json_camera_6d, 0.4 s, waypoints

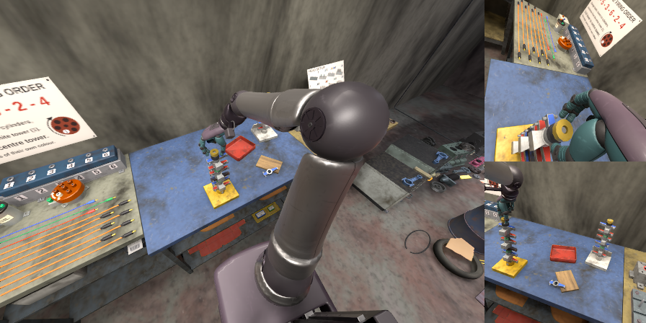R -110 -36 680, 0 67 74, -99 -8 8, 41, tips 15 19 124, 24 75 125, 6 75 126, -10 40 66, -22 39 59. Base. Head -19 48. Camera 1638, 0 -66 -75
{"arm": {"position": [-0.110, -0.036, 0.680], "rotation": [-0.115, 0.737, -0.666, -0.993, -0.082, 0.081], "gripper": 0.041, "thumb": [0.015, 0.019, 0.124], "index": [0.024, 0.075, 0.125], "middle": [0.006, 0.075, 0.126], "ring": [-0.010, 0.040, 0.066], "little": [-0.022, 0.039, 0.059]}, "base": [0.000, 0.000, 0.000], "head": [-0.340, 0.843]}

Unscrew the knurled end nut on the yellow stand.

{"arm": {"position": [-0.110, -0.036, 0.681], "rotation": [-0.357, 0.699, -0.620, -0.934, -0.265, 0.240], "gripper": 0.014, "thumb": [0.015, 0.026, 0.124], "index": [0.024, 0.065, 0.125], "middle": [0.006, 0.064, 0.126], "ring": [-0.010, 0.040, 0.066], "little": [-0.021, 0.039, 0.059]}, "base": [0.000, 0.000, 0.000], "head": [-0.338, 0.843]}
